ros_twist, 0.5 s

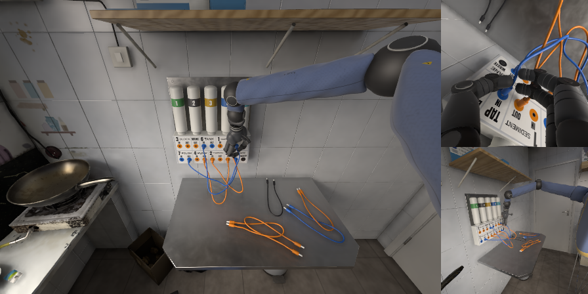R 902 14 292, 34 -6 -94, -60 75 -26, 5, tips 0 -14 159, 15 15 161, -15 13 160. Base. Head 7 31. Camera 147 9 773, 85 11 -52, 13 -99 0

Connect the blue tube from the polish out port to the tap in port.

twist: {linear: {x: 0.026, y: 0.003, z: 0.000}, angular: {x: 0.00, y: 0.00, z: 0.00}}
gripper: {position: 0.000}
thumb: {thumb_x: 0.000, thumb_y: 0.005, thumb_z: -0.003}
index: {index_x: 0.000, index_y: 0.000, index_z: -0.002}
middle: {middle_x: 0.000, middle_y: -0.009, middle_z: -0.002}
cmd_vel: {linear: {x: 0.000, y: 0.000}, angular: {z: 0.000}}
head: {pan: 0.00, tilt: 0.00}
